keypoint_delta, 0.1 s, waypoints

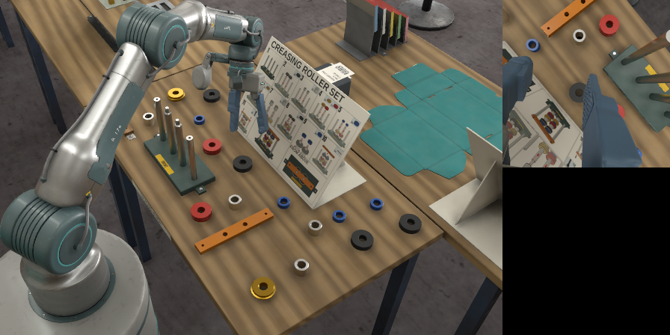R -42 945 1079, -9 89 -44, -92 9 37, 68. Base. Camera 1111, 0 71 70, 100 0 0

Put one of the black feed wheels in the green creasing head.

R493563521498489485492483470
